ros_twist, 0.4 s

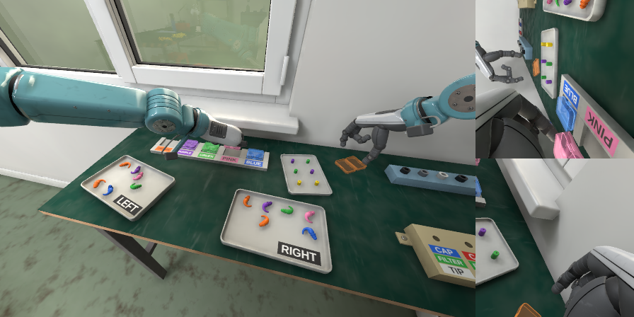R 700 -210 65, 0 2 -100, 84 54 1, 40, tips 15 9 125, 16 84 126, 6 44 74. L 673 126 53, 70 0 -72, 0 100 -1, 30, tips 14 -14 125, 15 -74 125, 7 -44 66. Base. Camera 283 19 358, 72 17 -67, 23 -97 0

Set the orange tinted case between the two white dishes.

right_twist: {linear: {x: 0.003, y: -0.009, z: -0.003}, angular: {x: -0.03, y: -0.01, z: 0.00}}
right_gripper: {position: 0.039}
right_thumb: {thumb_x: 0.000, thumb_y: 0.000, thumb_z: 0.000}
right_index: {index_x: 0.000, index_y: 0.000, index_z: 0.000}
right_middle: {middle_x: 0.000, middle_y: 0.000, middle_z: 0.000}
left_twist: {linear: {x: 0.000, y: 0.000, z: 0.000}, angular: {x: 0.00, y: 0.00, z: 0.00}}
left_gripper: {position: 0.016}
left_thumb: {thumb_x: 0.000, thumb_y: 0.000, thumb_z: 0.000}
left_index: {index_x: 0.000, index_y: 0.000, index_z: 0.000}
left_middle: {middle_x: 0.000, middle_y: 0.000, middle_z: 0.000}
cmd_vel: {linear: {x: 0.000, y: 0.000}, angular: {z: 0.000}}
